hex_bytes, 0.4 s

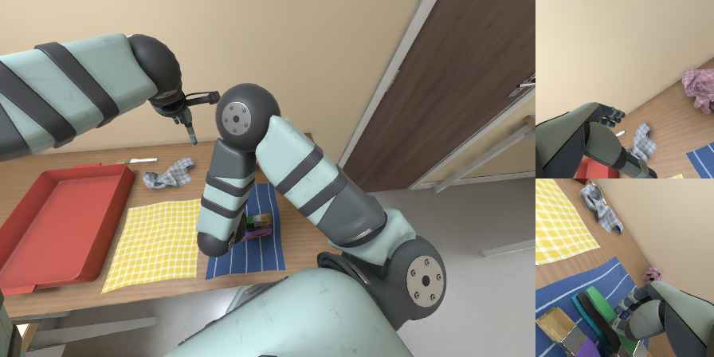R -106 577 232, 5 100 0, -21 1 98, 5, tips 13 28 104, 18 46 105, 4 45 104, -10 44 102. L -214 325 389, 0 100 0, 47 0 -88, 81, tips 13 10 103, 18 -89 104, 3 -89 105, -11 -90 102. Base. Head -28 55. Camera 642, 0 82 57, 100 0 0

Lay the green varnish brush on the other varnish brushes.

8087FE8B87FA7FC82DFFF800800800800800800800800800800800800800800800800800800000800800800800800800800800800800800800800800800800800
